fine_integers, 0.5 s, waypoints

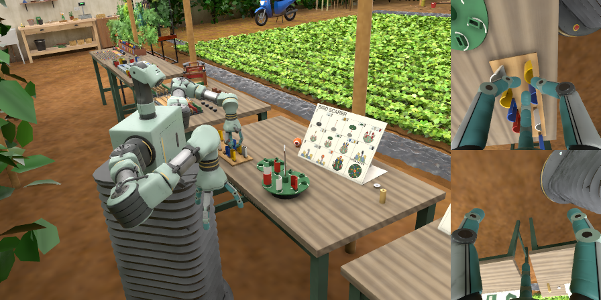R 368 -290 278, 1 0 -100, -1 100 0, 142, tips 0 -82 147, 71 41 147, -71 41 147. L 177 551 105, 0 0 -100, -44 -90 1, 20, tips 0 18 147, 16 -9 147, -16 -9 146. Base. Camera 744 -1220 942, -30 86 -42, 95 29 -9
36777,-28960,27794,-138,31329,-32,14210,0,-8182,14668,7070,4081,14674,-7070,4080,14674,17733,55081,10470,30558,-7073,-48,2046,0,1824,14665,1574,-918,14667,-1593,-886,14616,0,0,0

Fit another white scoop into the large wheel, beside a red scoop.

36773,-28945,27796,-136,31341,-16,14210,0,-8180,14669,7068,4079,14675,-7068,4079,14675,5833,67502,10586,30643,-7095,33,2054,0,1821,14621,1538,-911,14593,-1599,-899,14612,4,-1,2
